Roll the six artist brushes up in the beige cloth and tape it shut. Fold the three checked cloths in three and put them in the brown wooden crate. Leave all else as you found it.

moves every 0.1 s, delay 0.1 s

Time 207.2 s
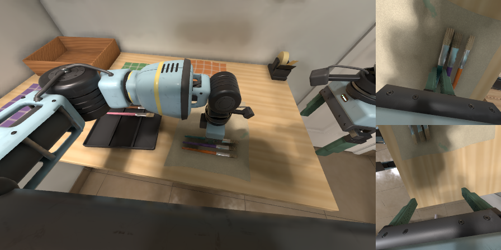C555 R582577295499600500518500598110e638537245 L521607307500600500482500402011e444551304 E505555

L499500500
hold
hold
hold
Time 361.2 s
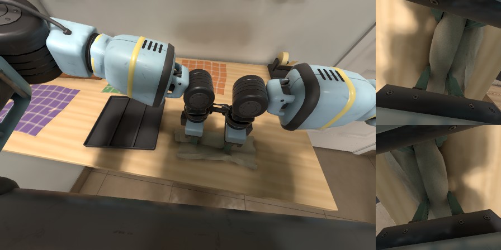C555 R535608304500600501519500598040e607542281 L507608309499600499482499402037e436525304 E505555

R499502499499499500505
L500501500500500500495
hold
hold
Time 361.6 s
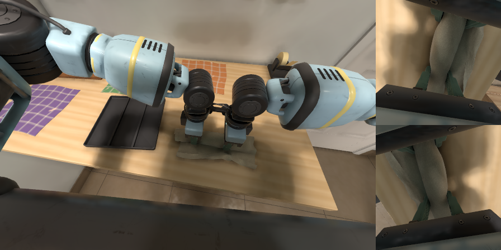C555 R534608304500600500519500598039e607542281 L507608309499600499482499402036e435525304 E505555

R500503500500500500505
R500503500499500500500
R500502499493499501500 L500501500495500501500
R499502497487499503500 L500500499488500502500
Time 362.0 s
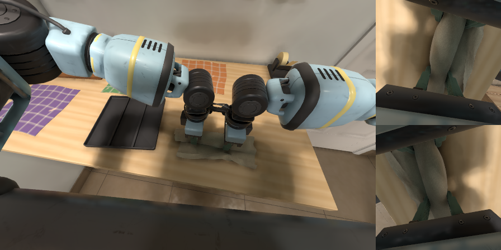C555 R534608304500600499519501598039e607542282 L507607309499600499481499402035e436526304 E505555

R499501496483500504505 L500499498485500503505
R499499495483499503500 L500498497484500503500e507512502
R499497496483499503495 L500497497483500503495
R499495497483500503500e491504505 L499497497483500503500
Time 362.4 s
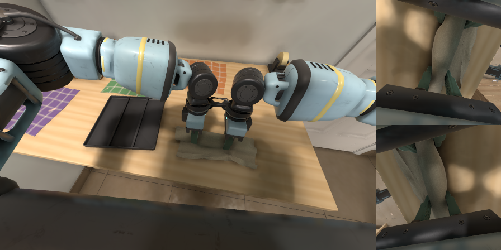C555 R534607303495597476517524595029e605545282 L507606308495597476482476405026e438531305 E505555

R499496498483500503495 L499497497484500503495
R499497497484500503500 L499497497484500503500
R499497496484500503495 L499497496484500503495
R500496497484500503500 L500497497484500503500
